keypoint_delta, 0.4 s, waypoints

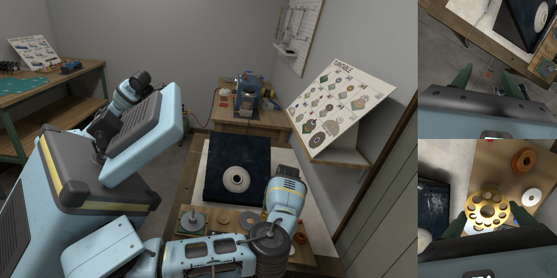R 309 690 597, 0 100 -1, 42 -1 -91, 94. L -177 475 942, 41 91 10, 25 -1 -97, 65. Base. Camera 756, 4 51 86, 100 -8 0

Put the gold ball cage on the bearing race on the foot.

R413455496504500493495501508 L499500500501500500501500500 B500500500
